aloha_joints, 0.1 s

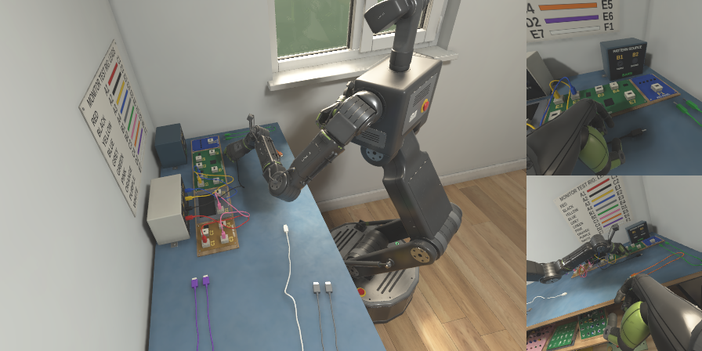R joints 6 36 -29 129 79 -58 29, 276 0 133, -49 72 -49, 82 57 0, 9, tips 18 30 106, 18 64 108, 7 43 74, -10 40 66, -21 39 59. L joints 26 40 -34 100 9 -69 101, 573 288 38, 42 -31 -85, -59 -81 0, 10, tips 18 -30 107, 17 -65 108, 6 -44 74, -10 -40 66, -21 -39 60. Torso joints 426. Base. Camera -378 1005 898, 56 -52 -65, -72 -68 -9
[0.449, 0.699, -0.592, 1.738, 0.164, -1.213, 1.770, 0.10, 0.018, -0.030, 0.107, 0.017, -0.065, 0.108, 0.006, -0.044, 0.074, -0.010, -0.040, 0.066, -0.021, -0.039, 0.060, 0.113, 0.623, -0.499, 2.249, 1.375, -1.009, 0.504, 0.09, 0.018, 0.030, 0.106, 0.018, 0.064, 0.108, 0.007, 0.043, 0.074, -0.010, 0.040, 0.066, -0.021, 0.039, 0.059, 0.426, 0.000, 0.000, 0.000]

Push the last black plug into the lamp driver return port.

[0.461, 0.683, -0.599, 1.714, 0.160, -1.203, 1.763, 0.10, 0.017, -0.029, 0.106, 0.017, -0.065, 0.108, 0.006, -0.044, 0.074, -0.010, -0.040, 0.066, -0.022, -0.040, 0.059, 0.114, 0.623, -0.499, 2.248, 1.375, -1.010, 0.503, 0.10, 0.017, 0.029, 0.106, 0.017, 0.064, 0.108, 0.007, 0.043, 0.074, -0.010, 0.040, 0.066, -0.021, 0.039, 0.059, 0.426, 0.000, 0.000, 0.000]
